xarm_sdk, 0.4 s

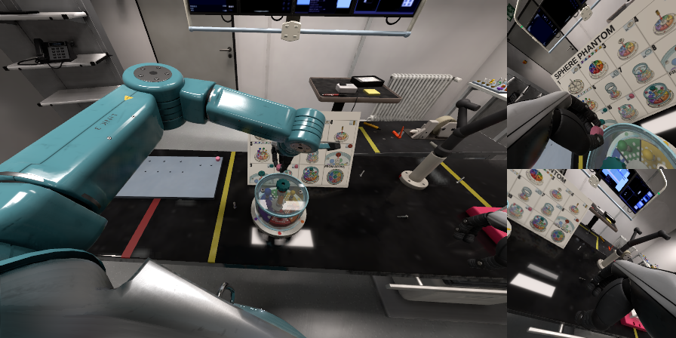R 394 -326 201, 0 1 -100, 100 0 0, 40, tips 15 19 125, 21 74 125, 4 75 125. L 495 104 184, 0 0 -100, -78 -62 0, 12, tips 15 -33 124, 25 -59 126, 7 -61 125. Base. Head 23 45. Camera 104 32 561, 65 27 -71, 39 -92 0
right.set_servo_cartesian([393.7, -325.5, 200.9, -180.0, -0.3, 89.8])
right.set_gripper_position(358)
right.move_thumb(15.2, 19.1, 124.6)
right.move_index(21.4, 74.4, 125.0)
right.move_middle(3.8, 74.6, 125.2)
left.set_servo_cartesian([494.8, 104.0, 184.3, -179.8, 0.0, -51.7])
left.set_gripper_position(107)
left.move_thumb(14.7, -32.7, 124.1)
left.move_index(24.6, -58.6, 125.6)
left.move_middle(6.5, -61.1, 125.1)
base.move(0.0, 0.0, 0.0)
head.move(22.9, 45.2)

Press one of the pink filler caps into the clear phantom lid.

right.set_servo_cartesian([393.3, -325.6, 200.7, -180.0, -0.3, 89.8])
right.move_thumb(15.2, 19.2, 124.6)
right.move_index(21.4, 74.5, 125.0)
right.move_middle(3.9, 74.6, 125.2)
left.set_servo_cartesian([467.2, 29.4, 174.9, -179.8, -0.5, -57.6])
left.set_gripper_position(5)
left.move_thumb(16.7, -46.7, 120.0)
left.move_index(22.5, -50.6, 122.6)
left.move_middle(6.5, -54.1, 122.1)
head.move(23.0, 45.2)
